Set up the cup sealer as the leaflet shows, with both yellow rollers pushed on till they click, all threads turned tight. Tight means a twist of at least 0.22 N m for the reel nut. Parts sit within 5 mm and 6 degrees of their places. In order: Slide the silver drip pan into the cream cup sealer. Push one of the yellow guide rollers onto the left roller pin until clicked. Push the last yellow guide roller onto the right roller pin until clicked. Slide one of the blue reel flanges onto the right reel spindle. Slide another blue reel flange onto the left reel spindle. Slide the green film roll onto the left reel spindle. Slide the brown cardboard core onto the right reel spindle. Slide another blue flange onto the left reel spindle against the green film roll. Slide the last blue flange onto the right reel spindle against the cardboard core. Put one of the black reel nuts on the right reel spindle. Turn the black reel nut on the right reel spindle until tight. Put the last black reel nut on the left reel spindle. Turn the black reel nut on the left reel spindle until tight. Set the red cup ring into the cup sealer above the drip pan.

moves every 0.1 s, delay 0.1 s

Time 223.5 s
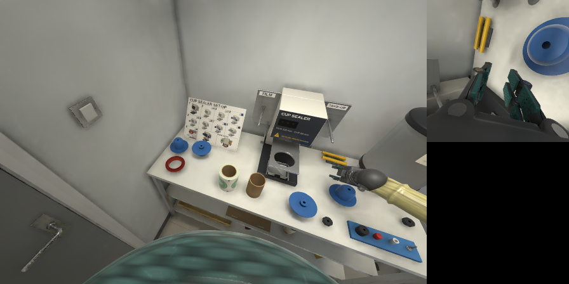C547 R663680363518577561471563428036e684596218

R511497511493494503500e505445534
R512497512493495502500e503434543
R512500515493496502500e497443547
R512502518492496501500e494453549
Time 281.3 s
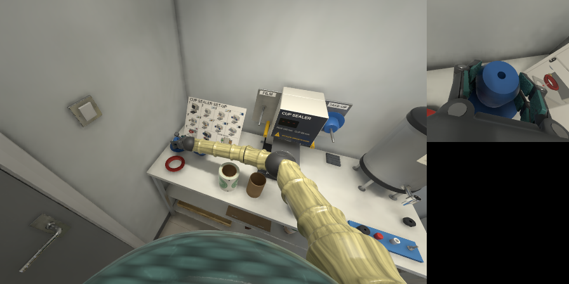C547 R439697438453559565578495562073e569634344

R515469492506498477500
R521469489506497474500
R525471488504497474500
R530473487503496474500
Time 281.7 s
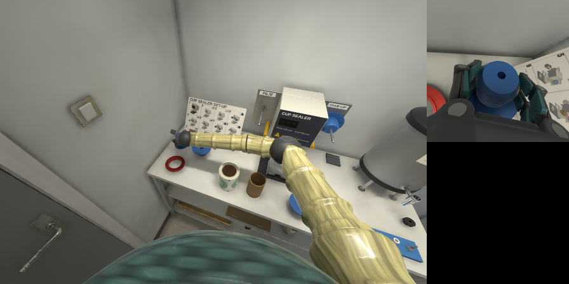C547 R448685434473566569568462563073e572616351

R532475485501495474500
R534476484500495474500e508456508
R535478483499495474500e507458506
R537479483497494474500e509457504
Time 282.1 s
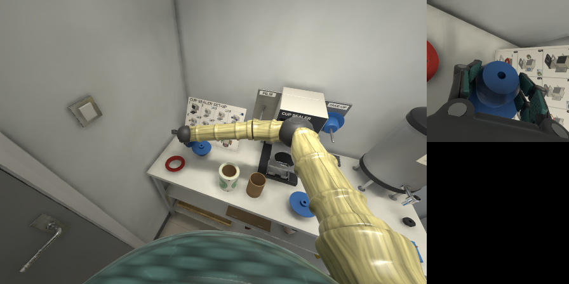C547 R463675427494572569543439567073e576597355

R537479483495493475500e507457503
R538480482494493475500e508460501
R539482482493492476500
R539482482492491477500
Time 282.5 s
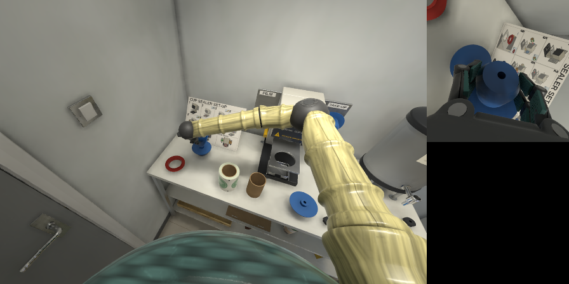C547 R480667419513575564510434575073e581580355

R540482482492491477500
R540483482491491478500
R540484482490490478500e513469494
R540484482489489479500
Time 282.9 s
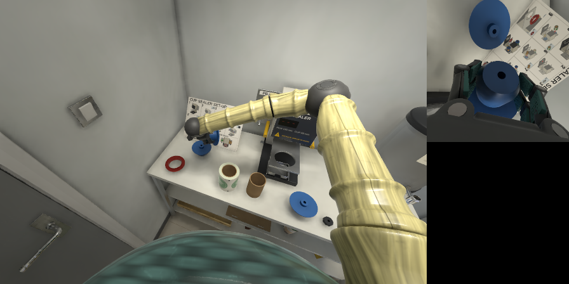C547 R497659411529576558478446581073e587564353

R542484481488489480500
R541484481488488480500
R541485482487488481500e516473489
R540486482487488482500e519476488
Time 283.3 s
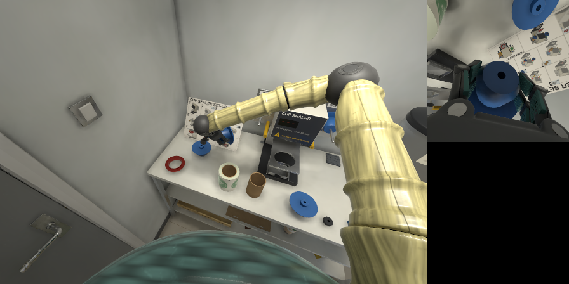C547 R515653404541576551450471582073e595551348

R541486483486487482500
R540486484486486483500
R540486484486486484500
R539487485485486484500e519479485
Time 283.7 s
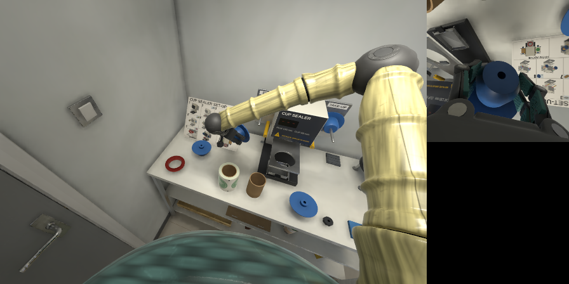C547 R535646396550574545428506569073e603540342

R537488487485485485500
R535490490484484485500
R532490493484484485500
R524492498486486487500
